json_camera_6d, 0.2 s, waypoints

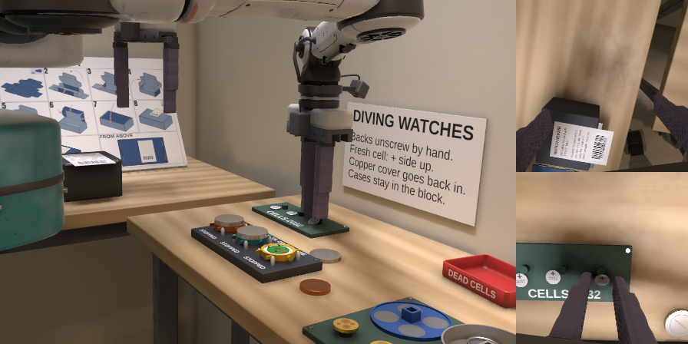R 93 59 913, -3 98 20, 42 19 -89, 28. L -221 -133 1088, -3 98 20, 78 15 -61, 128. Base. Camera 277, 3 -98 -20
{"right": {"position": [0.093, 0.059, 0.913], "rotation": [0.907, -0.061, 0.416, 0.420, 0.193, -0.887], "gripper": 0.028}, "left": {"position": [-0.221, -0.133, 1.088], "rotation": [0.623, -0.140, 0.770, 0.782, 0.149, -0.606], "gripper": 0.128}, "base": [0.000, 0.000, 0.000]}

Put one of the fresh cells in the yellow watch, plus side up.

{"right": {"position": [0.092, 0.069, 0.915], "rotation": [0.911, -0.060, 0.408, 0.412, 0.195, -0.890], "gripper": 0.028}, "left": {"position": [-0.221, -0.133, 1.088], "rotation": [0.623, -0.140, 0.770, 0.782, 0.149, -0.606], "gripper": 0.128}, "base": [0.000, 0.000, 0.000]}
